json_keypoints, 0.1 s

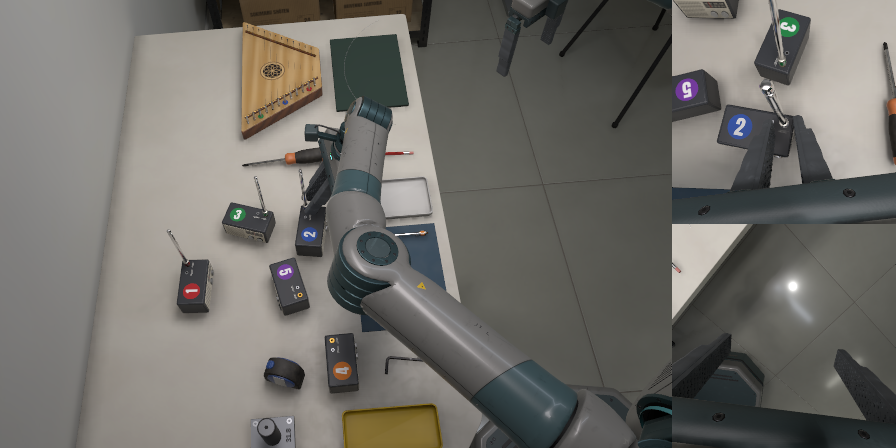R 721 -335 212, 0 0 -100, 0 -100 0, 128. L 804 195 77, 22 43 -88, 89 -46 0, 24. Camera 228 550 1126, 41 -30 -86, -64 -77 -4
{"right": {"points": [721.4, -334.6, 332.1, 721.2, -260.6, 212.1, 721.1, -408.6, 212.1]}, "left": {"points": [777.2, 144.2, 181.7, 823.4, 185.3, 76.6, 784.7, 205.4, 76.5]}}

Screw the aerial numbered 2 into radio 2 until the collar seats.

{"right": {"points": [721.2, -334.4, 332.2, 721.1, -260.5, 212.1, 721.0, -408.5, 212.3]}, "left": {"points": [799.3, 164.6, 190.0, 827.7, 191.0, 74.4, 785.2, 200.7, 74.4]}}
